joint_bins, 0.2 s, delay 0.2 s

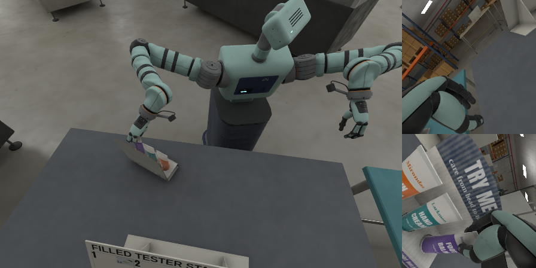R joints 102 130 -85 129 92 -99 89, 369 -550 136, -14 -33 -93, 77 -63 11, 5, tips 14 32 103, 18 48 105, 4 50 104. L joints 127 88 -81 128 109 -93 99, 482 200 222, 14 0 -99, -99 0 -14, 21, tips 13 -22 104, 18 -56 106, 4 -56 105. Torso joints 167. Base. Camera 790 -369 735, -57 9 -82, 13 99 3

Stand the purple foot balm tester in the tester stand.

126 128 125 129 124 132 130 0 128 128 128 128 128 128 128 128 128 128 128 128 128 128 128 128 68 128 128 128 128 128 128 128 128 128 128 128 128 128
